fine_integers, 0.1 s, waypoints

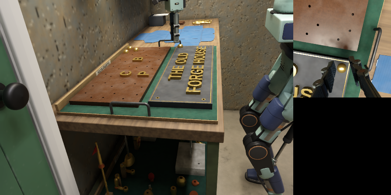R 497 -37 931, 0 1 -100, 43 -90 0, 34. Base. Camera 318 1087 1202, 26 -85 -46, -96 -25 -9
49678,-3672,93147,-30596,-6903,-80,3409,0,0,0

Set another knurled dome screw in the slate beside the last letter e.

55940,-2840,93035,-25525,-18190,51,3611,0,-45,0
